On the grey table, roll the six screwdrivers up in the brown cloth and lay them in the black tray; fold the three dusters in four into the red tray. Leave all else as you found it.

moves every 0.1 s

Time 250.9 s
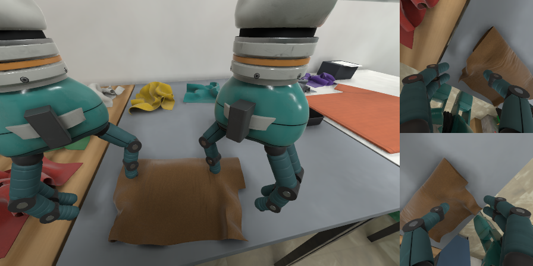C538 R518544283500600496576498435063t500459645i512540646m488539646e592484296 L469544280502600497574501568063t500541646i512461646m488461647e400460261 E488538

R502499509501519500500 L500498509501481501500
R502499509501519499500 L500499508501481501500
R502498509501519499500e502497501 L499499508500481501500
R502498509501519499500 L499498508500481501500
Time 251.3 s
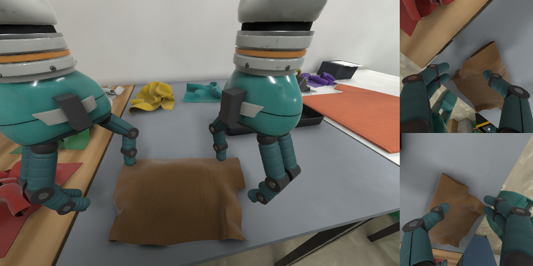C538 R519543287500600498554498416063t500459645i512540646m488539646e593484295 L469543284501600498551501586063t500541646i512461646m488461647e401461261 E488538

R502499509501519500500 L499498508501481501500
R502498509501519500500 L500498509501481500500
R501498508501519499500 L500499508500481500500e502497501
R501498508501519499500 L499499508500481501500
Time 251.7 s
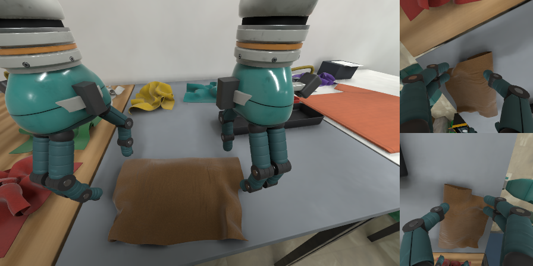C538 R519542291500600499527499404063t500459645i512540646m488539646e594484295 L468542288501600499524501597063t500541646i512461646m488461647e401461262 E488538

R501499508500518500500 L499498508501482501500
R502500508500516500500 L500499506501485501500
R501499506501512500500 L500499505500488501500
R501499504501509499500 L500499504500491500500
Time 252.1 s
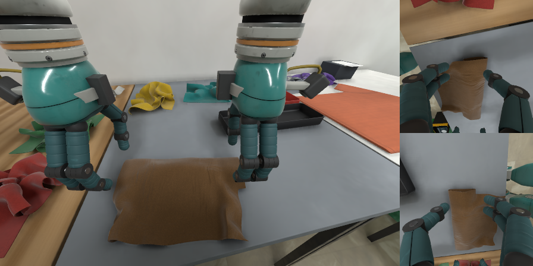C538 R520542293500600500507500400063t500459645i512540646m488539646e595484295 L468542290500600500504500600063t500541646i512461646m488461647e402460262 E488538

R501499503500506499500 L500500503500493500500
R500500502500503500500
hold
hold
hold
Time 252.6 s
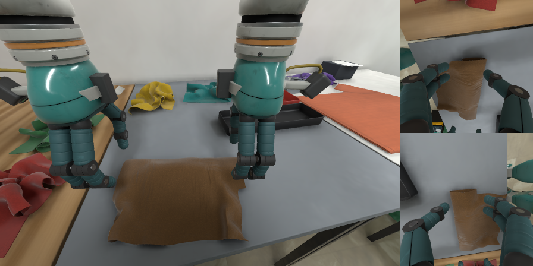C538 R520542294500600500501500400063t500459645i512540646m488539646e595484295 L468542291500600500498500600063t500541646i512461646m488461647e403461263 E488538

R499501500t500493500i500507500m500508500 L500501501t500508500i500492500m500492500
R498503501 L501503502t500510500i500489500m500490500
R498505501m500506500 L502505504i500491500m500491500
R497506502 L503506505
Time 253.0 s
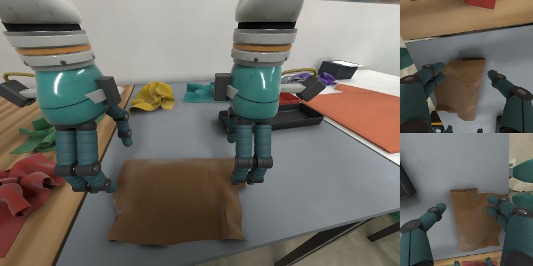C538 R520543294500600500502500400076t500453645i512546646m488546647e595485295 L469543292500600500498500600080t500549646i512452647m488452647e403461263 E488538

R497506502 L503506505
R497506502 L503506504
R496507502 L503506504
R496507502 L503507505
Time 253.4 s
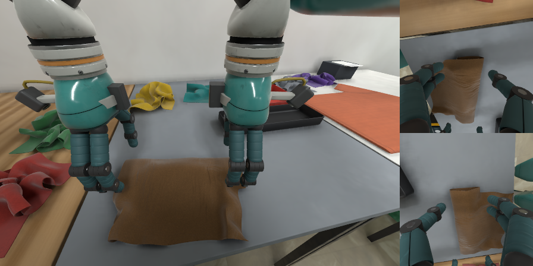C538 R518546295500600500501500400077t500452645i512546646m488547647e593487295 L470546294500600500498500600083t500550646i512450647m488450647e405463264 E488538

R497507502 L502508504
R499507501 L502508502
R500508500 L501508501
R500509500 L500508500
